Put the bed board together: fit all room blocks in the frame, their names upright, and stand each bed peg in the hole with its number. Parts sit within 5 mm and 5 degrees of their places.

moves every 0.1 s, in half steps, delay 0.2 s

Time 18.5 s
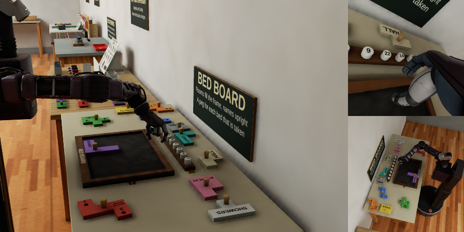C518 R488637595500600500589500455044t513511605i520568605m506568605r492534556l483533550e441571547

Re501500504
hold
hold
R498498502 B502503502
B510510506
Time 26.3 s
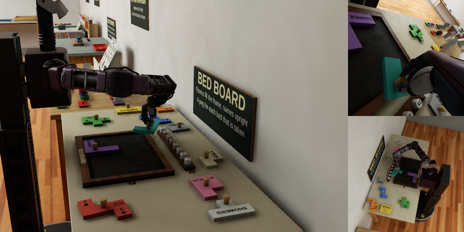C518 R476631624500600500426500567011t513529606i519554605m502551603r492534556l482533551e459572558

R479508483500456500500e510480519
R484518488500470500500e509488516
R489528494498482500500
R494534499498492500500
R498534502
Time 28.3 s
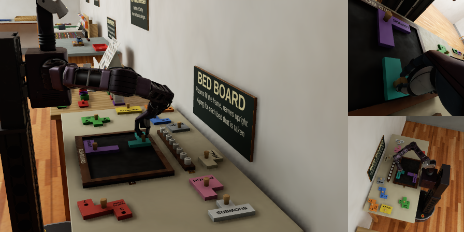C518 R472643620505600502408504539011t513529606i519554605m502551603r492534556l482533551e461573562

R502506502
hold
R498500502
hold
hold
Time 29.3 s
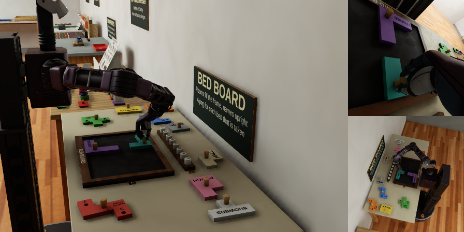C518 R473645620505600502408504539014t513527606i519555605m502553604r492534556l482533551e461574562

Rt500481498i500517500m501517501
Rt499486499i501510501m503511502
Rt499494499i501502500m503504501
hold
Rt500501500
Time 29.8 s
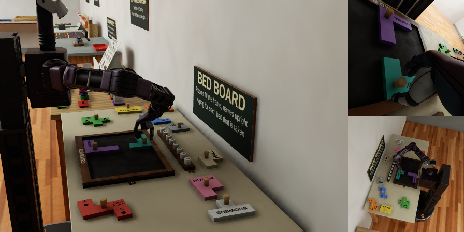C518 R473645620505600502408504539045t513510604i520568605m505568605r492534556l482533551e461574562

R498490502
R500474502499500504500
R506462510496504507500e506482511
R517460526496512507500e511482523
R530470550497526505500e517486536
R545484573500538502500e522494550
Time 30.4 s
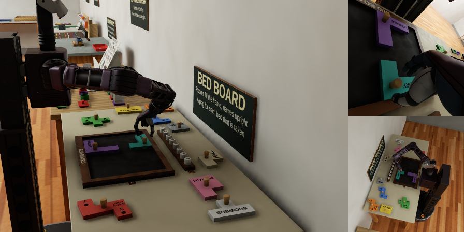C518 R474639621502600500409502541044t513511604i520568605m505568605r492534556l482533551e462571565

R556494590500546500500
R560496597500550500500
R564500600500554500500
R564500600502552498500
R562500600500552498500e514508577
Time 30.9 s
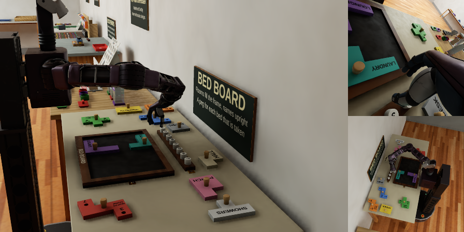C518 R488636642499600499430500571044t513511604i520568605m505568605r492534556l482533551e468572581

R562498600500554498500e512510583
R561502595500550498500e507518581
R556508588500546498500
R544512569500538498500
R528520547500526498500
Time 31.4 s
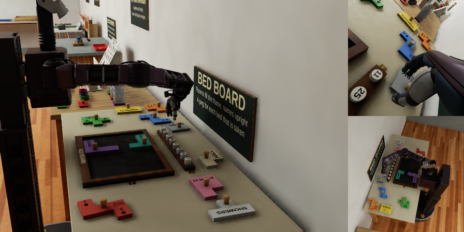C518 R504636668499600499469500595044t513511604i520568605m505568605r492534556l482533551e470576603

R513518523501514496500
R504510509
R500502502
hold
R498500500500500500500
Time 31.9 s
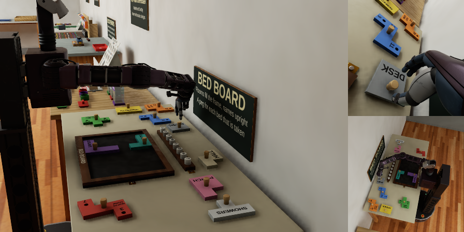C518 R510640676500600500485500599044t513511604i520568605m505568605r492534556l482533551e470579610

hold
R498498502
R495506503t500505500i500495500m500495500
R493522505
R493534505i500495500m500495500
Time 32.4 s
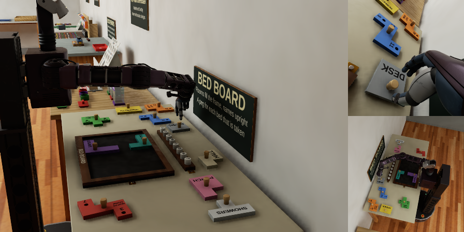C518 R510640676500600500485500599042t513512604i520567605m505567605r492534556l482533551e470580610

R495536503t500504500i500495500m500495500
R496526501t500504500
R498512500t500502500i500499500m500499500l500500499
Rt500510498i499496499m500496499r500500498l500500498
Rt500504500i500498500m500498500r500500499l500500499
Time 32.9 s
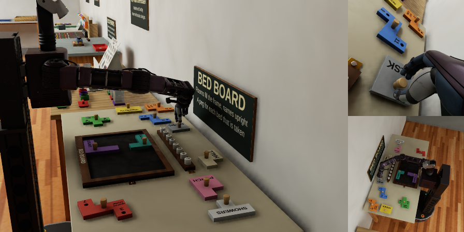C518 R509648676500600500485500599029t513518604i520560605m505560605r492534556l482533550e469584611

Rt501510498i500495499m500495499r500500498l500500499
Rt500508501i499496501m498495501
Rt501511499i498492498m499491497
Rt500511499i499492498m499491496
Rt500515497i499491497m499491496
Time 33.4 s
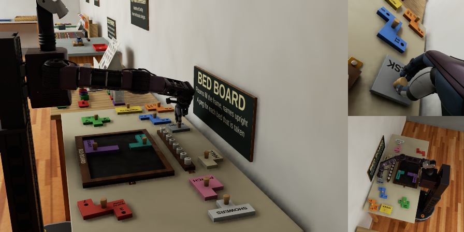C518 R509648676500600500485500599014t513528605i519554605m503554605r492534554l482533549e469584611

Rt500518495i499491497m499491496
Rt500519494i499491497m500491496
R498500502t500519494
hold
hold
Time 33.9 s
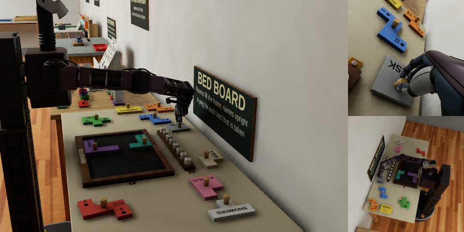C518 R509648676500600500485500599011t513530606i519552604m501553604r492534554l482533549e469584611

hold
R498480502
R498458502
R496436501e505454485
R490426498500496500500e505450485
R476438489500484500500e501458476
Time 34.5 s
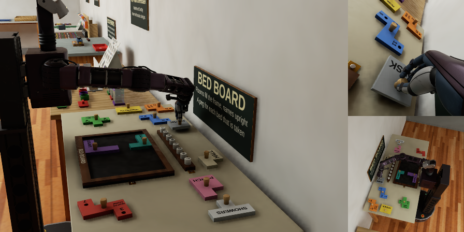C518 R509640676500600500485500599010t513530606i519552604m501553604r492534554l482533549e470579609

R458458478500472500500e502468464
R439478468500460500500
R425490461500452500500
R417496457500446500500
R415498457500446502500e499496459
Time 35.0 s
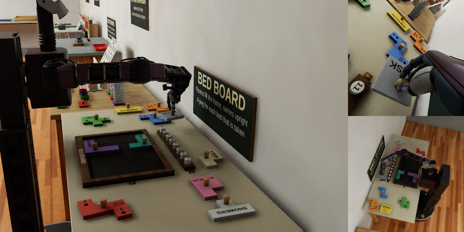C518 R497630670501600500459500591010t513530606i519552604m501553604r492534554l482533549e470571599

R415500457500444502500e498494465
R415500457500444502500e497494469
R415500457500444500500e496496471
R415500457500444500500e497494477
R416500455500444502500e497496479
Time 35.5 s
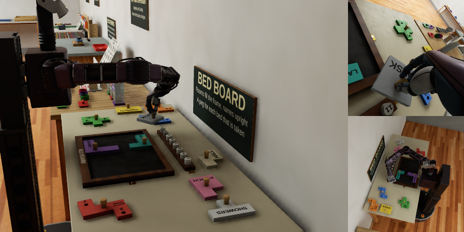C518 R476630658501600500420500560010t513530606i519552604m501553604r492534554l482533549e470570588

R415500457498444502500e496496481
R415500457498446500500e497492487
R415500457500446500500e497474497
R421502460500448502500e498478502
R430506464500454502500e499492504
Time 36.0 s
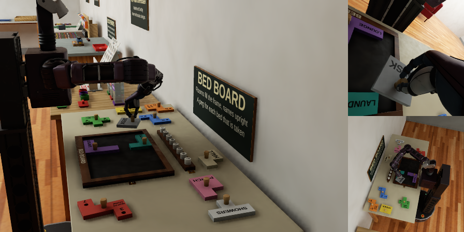C518 R454630646501600500401501514010t513530606i519552604m501553604r492534554l482533549e468566584

R448520474498466502500
R469532485498480502500
R483538494
R494536501500498500500
R498524502
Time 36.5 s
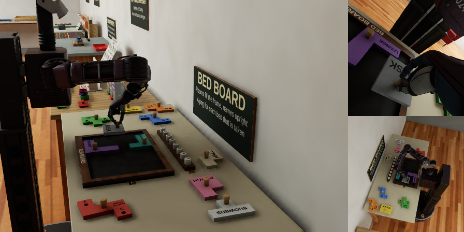C518 R442636640500600500401500488010t513530606i519552604m501553604r492534554l482533549e469568585

R498510502
hold
hold
R502496500500498498500
R504494501499496496500
R503494503499496494500
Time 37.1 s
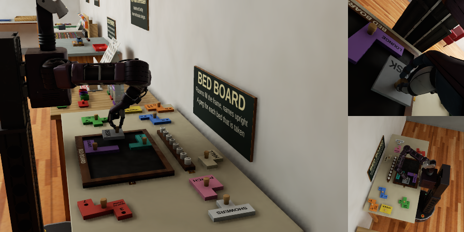C518 R443640640501600500401501487010t513530606i519552604m501553604r492534554l482533549e469570586

R503494503499496496500
hold
hold
hold
R498500502
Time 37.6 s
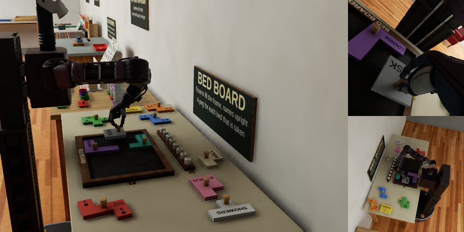C518 R444639640504600499401503485010t513530606i519552604m501553604r492534554l482533549e469569587

R498502502502500500500
R498508500
R498512500e500504500
R498514502e501502504
R497514503
R497514503
R497512505
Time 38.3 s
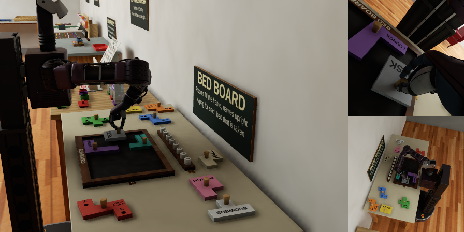C518 R444641640503600500401503485010t513530606i519552604m501553604r492534554l482533549e469570587

R497508505
R497506503
hold
hold
hold
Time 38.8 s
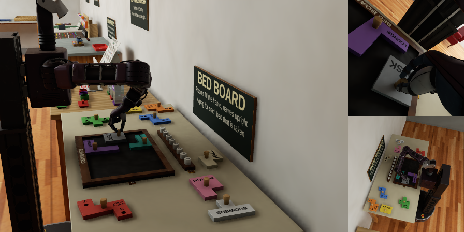C518 R443644641503600500401503485010t513530606i519552604m501553604r492534554l482533549e470572588

R498500502t500509497i499496498m501495498
Rt499500500i500499500m500499500
Rt500498500i500502500m500502500
Rt500496500i500504500m499504500
Rt500486498i500512500m500511500r500500501
Rt500480498i500517501m502518501l500500501
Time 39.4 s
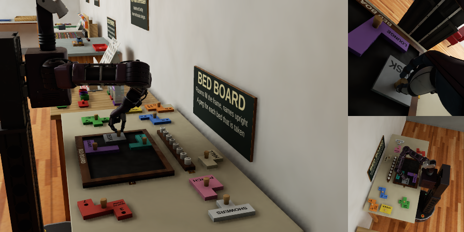C518 R443645641503600500401503485014t512528606i519554604m500555604r492534554l482533549e470572588

Rt500486499i501511501m502511501r500500501
Ri501503500m504502500r500500501
Rt500499500
Ri500499500m503498500
R498490502
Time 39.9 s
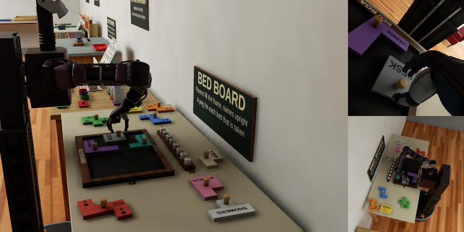C518 R443644641503600500401503485046t512510604i520568605m503569605r492534555l482533550e470572588

R500474502500500502500t500501500
R504462511499506504500
R512462527499514504500
R522472548499526504500e502486521
R534484569500538502500
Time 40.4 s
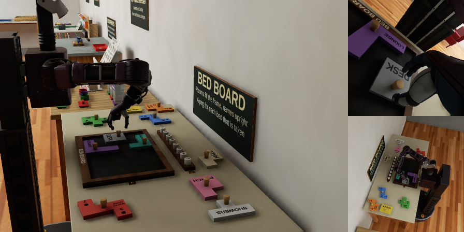C518 R444639642501600500401501488044t512511604i520568605m505568605r492534555l482533550e469569588

R539494582500546500500
R544498590500550500500
R543500592502550500500e502506548
R543500592502552498500
R543500592500552498500
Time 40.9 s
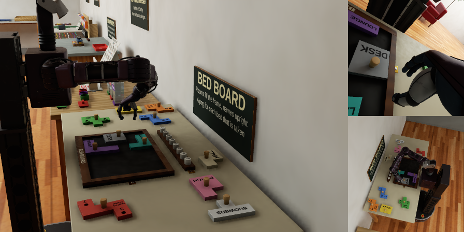C518 R454636661499600499403500525044t512511604i520567605m505568605r492534555l482533550e470570599

R543500592500552498500
R545500592500552498500
R543500592500552498500
R543500593500552498500
R543500593502552498500
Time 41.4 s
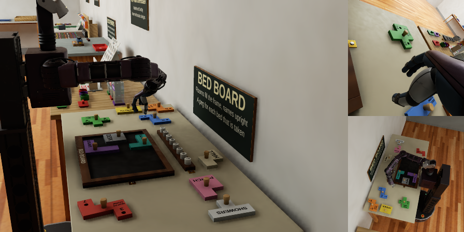C518 R466636685500600499425500566044t512511604i520567605m505568605r492534555l482533550e469572613

R542502589502550498500
R540506580500546498500
R531514564500536498500
R519520543500524498500e484534537
R509520523500514498500e490530516
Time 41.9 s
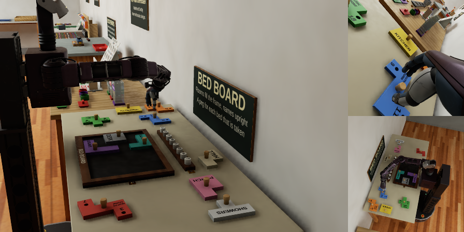C518 R477637708499600499460500592044t512511604i520567605m505568605r492534555l482533550e464576630

Re497514503
R500502502
hold
hold
R494516499t500505500i500495500m500495500
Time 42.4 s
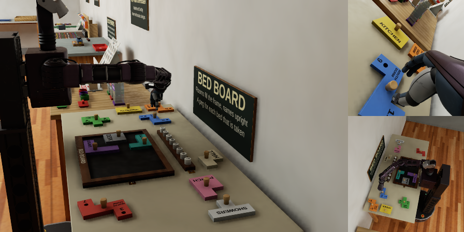C518 R479640712500600500468500595044t512511604i520567605m505568605r492534555l482533550e463580633

R493530496e499528494
R493538496t500505500i500495500m500495500e497540493
R497534497t500504500i500495500m500495500e496538499
R498520500t500501500i500499500m500499500
Rt501506499i500497499m500497499l501500500
